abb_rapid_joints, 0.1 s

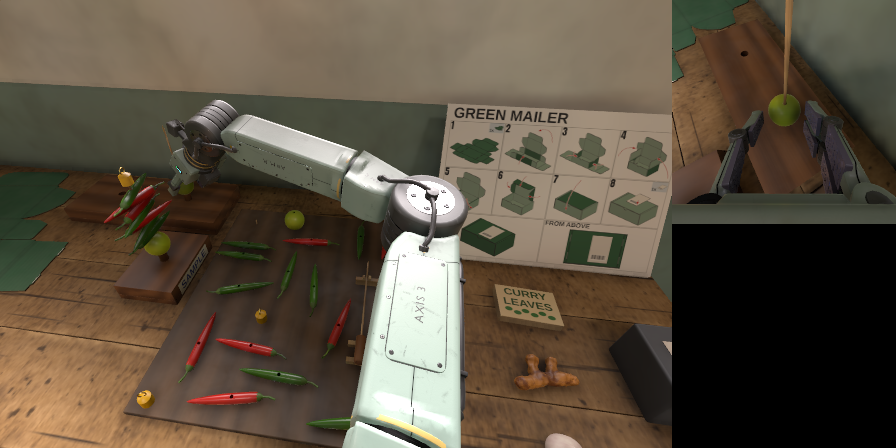R joints 14 96 -84 86 -96 54 16, 803 431 951, 35 60 -72, 87 -50 1, 52. Torso joints 619. Base. Camera 240 13 1358, 75 11 -65, 15 -99 0
MoveAbsJ [13.5,96.4,-83.5,86.4,-96.0,54.0,16.2], vmax, fine, tool0;
g_MoveTo 52.4;
Set_torso [618.9];
Set_base [0.0,0.0,0.0];

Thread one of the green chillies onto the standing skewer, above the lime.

MoveAbsJ [18.5,98.3,-81.0,91.9,-94.3,57.2,18.7], vmax, fine, tool0;
Set_torso [617.9];
Set_base [-0.1,0.0,0.0];
